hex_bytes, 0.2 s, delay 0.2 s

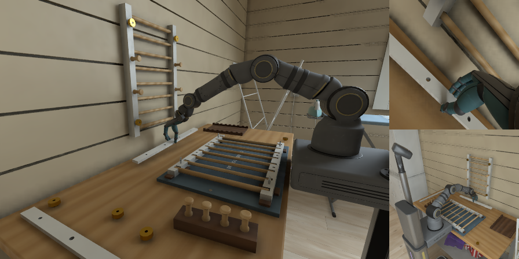R -110 268 862, 0 100 0, -89 0 47, 23, tips 14 16 106, 18 52 104, 3 52 103. Base. Camera 309, 0 24 97, 100 0 0

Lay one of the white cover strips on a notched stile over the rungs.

8047827BB800800800E50800800800800800800800800800800800800
